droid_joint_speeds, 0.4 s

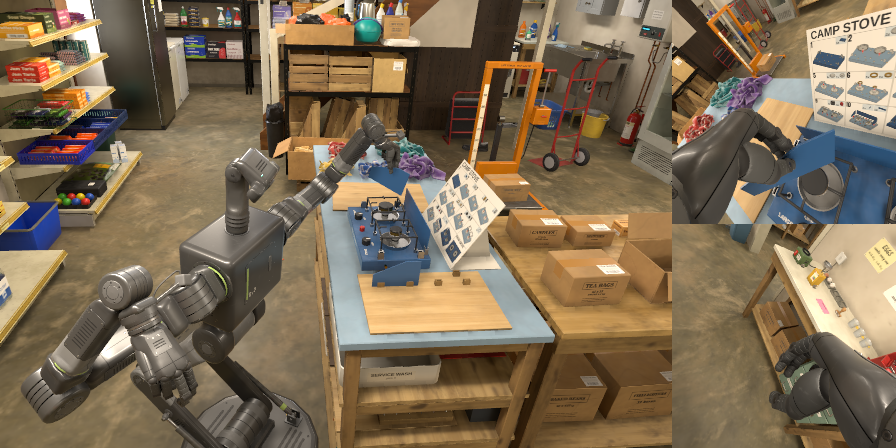R joints 125 110 -56 129 -82 115 -145, 202 -463 243, 0 0 -100, 94 -34 0, 26, tips 15 26 125, 24 67 125, 6 68 125, -10 40 66, -21 39 60. L joints 155 97 -93 88 42 -116 41, 246 717 269, 12 0 -99, -20 -98 -2, 0, tips 15 -39 125, 24 -53 126, 6 -53 126, -10 -41 59, -21 -41 54. Torso joints 234. Base. Camera 705 -914 962, -34 80 -49, 91 41 3

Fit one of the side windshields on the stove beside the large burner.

[-0.01, 0.01, -0.01, 0.01, -0.01, -0.02, 0.00, 0.73, 0.000, 0.000, 0.000, 0.000, 0.000, 0.000, 0.000, 0.000, 0.000, 0.000, 0.000, 0.000, 0.000, 0.000, 0.000, -0.82, 0.33, 0.40, -0.07, -0.28, 0.39, 0.99, 0.99, 0.000, 0.000, 0.000, 0.000, 0.000, 0.000, 0.001, -0.004, 0.001, 0.000, 0.000, 0.000, 0.000, 0.000, 0.000, 0.003, 0.000, 0.000, 0.000]
